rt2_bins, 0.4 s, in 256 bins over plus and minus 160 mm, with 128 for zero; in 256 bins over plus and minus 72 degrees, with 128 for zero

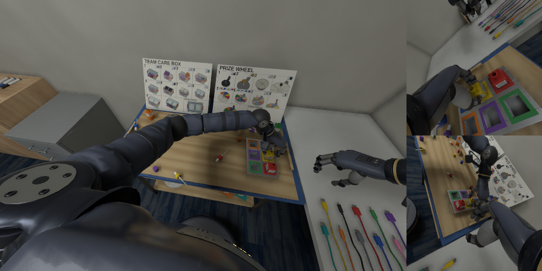R 429 -280 192, 0 0 -100, 58 82 0, 39, tips 15 20 124, 24 73 125, 6 74 125, -10 40 66, -21 39 60. L 533 -133 74, 0 -2 -100, -23 97 -2, 29, tips 16 -26 124, 24 -70 125, 6 -70 125, -10 -43 56, -22 -42 51. Base. Head 23 53. Camera 119 29 625, 56 24 -79, 39 -92 0

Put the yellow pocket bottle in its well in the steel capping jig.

0 137 132 126 129 128 124 136 128 124 128 128 132 128 128 132 128 128 128 128 128 128 128 128 128 127 128 128 128 219 127 134 130 129 124 129 128 124 129 128 128 128 128 128 128 128 128 128 128 128
